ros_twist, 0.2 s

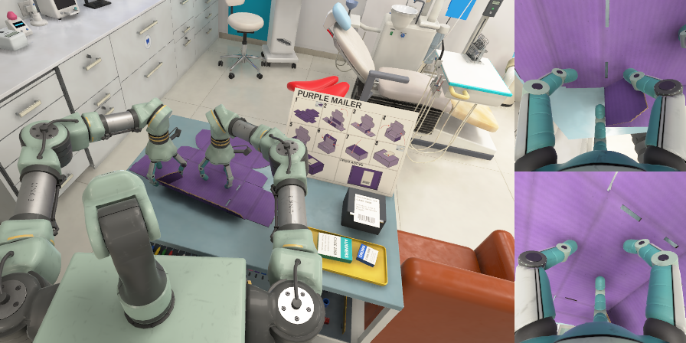R 613 -57 18, -1 1 -100, -91 41 1, 77, tips 0 -46 147, 40 23 147, -41 23 147. L 591 125 40, 0 0 -100, 7 -100 0, 76, tips 0 46 146, 39 -23 147, -39 -23 147. Base. Camera -175 -110 809, 72 -7 -69, -1 -100 9

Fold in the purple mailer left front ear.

right_twist: {linear: {x: 0.000, y: 0.000, z: 0.000}, angular: {x: 0.00, y: 0.00, z: 0.00}}
right_gripper: {position: 0.087}
right_thumb: {thumb_x: 0.000, thumb_y: 0.000, thumb_z: 0.000}
right_index: {index_x: 0.000, index_y: 0.000, index_z: 0.000}
right_middle: {middle_x: 0.000, middle_y: 0.000, middle_z: 0.000}
left_twist: {linear: {x: -0.072, y: -0.016, z: -0.001}, angular: {x: 0.00, y: 0.00, z: 0.06}}
left_gripper: {position: 0.076}
left_thumb: {thumb_x: 0.000, thumb_y: -0.001, thumb_z: 0.005}
left_index: {index_x: 0.000, index_y: 0.000, index_z: 0.000}
left_middle: {middle_x: 0.000, middle_y: 0.000, middle_z: 0.000}
cmd_vel: {linear: {x: 0.000, y: 0.000}, angular: {z: 0.00}}
